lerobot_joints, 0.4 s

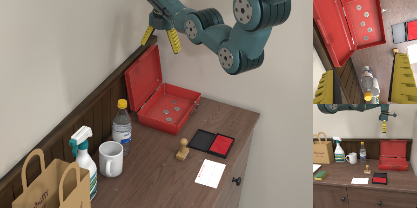R joints -55 16 64 17 0 -97 55, 332 374 1126, 0 0 -100, 0 -100 0, 92. Torso joints 541. Base. Camera -1157 -191 1995, 77 29 -57, 39 -92 5
{"j1.pos": -55.3, "j2.pos": 15.6, "j3.pos": 64.5, "j4.pos": 17.2, "j5.pos": 0.0, "j6.pos": -97.3, "j7.pos": 55.3, "grip.pos": 100, "t1.pos": 540.9, "forward.pos": 0.0, "left.pos": 0.0, "turn_left.pos": 0.0}

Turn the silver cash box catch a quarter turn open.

{"j1.pos": -55.4, "j2.pos": 15.4, "j3.pos": 64.7, "j4.pos": 17.2, "j5.pos": 0.0, "j6.pos": -97.3, "j7.pos": 55.4, "grip.pos": 100, "t1.pos": 540.9, "forward.pos": 27.9, "left.pos": -0.9, "turn_left.pos": 0.0}
